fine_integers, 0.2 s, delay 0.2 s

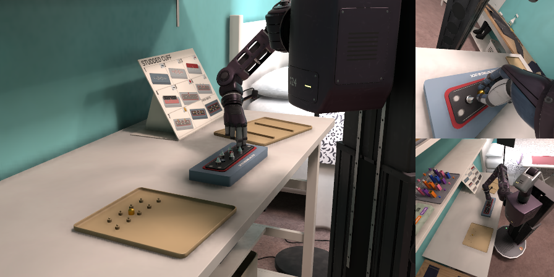R 79 -418 52, 0 0 -100, 18 98 0, 7, tips 13 30 104, 20 50 106, 6 50 105, -9 35 48, -18 35 44. Base. Camera 625 892 475, -31 -91 -27, -95 32 0
7926,-41807,5236,-2896,-31266,-18,724,1269,2996,10442,1981,4969,10573,553,4992,10495,-880,3510,4817,-1823,3479,4362,0,0,0

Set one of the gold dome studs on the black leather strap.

7967,-41847,5094,-2897,-31266,-8,0,1358,3714,10224,1914,4592,10455,526,4648,10324,-896,3525,4809,-1780,3433,4387,-6,1,0
